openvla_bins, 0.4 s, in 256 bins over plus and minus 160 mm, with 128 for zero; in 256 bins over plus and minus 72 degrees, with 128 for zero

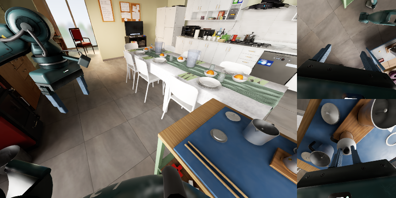R 594 170 319, -1 78 62, -1 62 -78, 27. L -258 1 350, 0 78 62, -20 61 -77, 92. Base. Head 11 39. Camera 1311, 0 -78 -62

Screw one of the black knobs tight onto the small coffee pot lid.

128 128 128 130 58 73 62 128 128 128 128 128 128 213 128 128 128 128 128
